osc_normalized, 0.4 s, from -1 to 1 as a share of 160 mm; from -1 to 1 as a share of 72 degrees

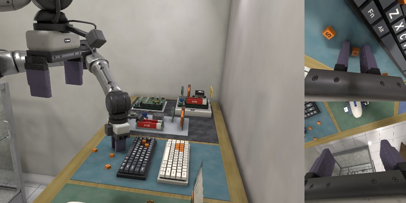R 614 -96 333, 0 0 -100, 0 -100 0, 94. L 585 255 13, 0 0 -100, 72 -70 0, 24. Base. Camera 923 -501 452, -26 92 -30, 96 28 3

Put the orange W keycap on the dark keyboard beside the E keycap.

[0.000, 0.000, 0.000, 0.000, 0.000, 0.000, -1.00, 0.004, 0.003, -0.004, 0.000, 0.000, 0.000, 0.84, 0.000, 0.000, 0.000]
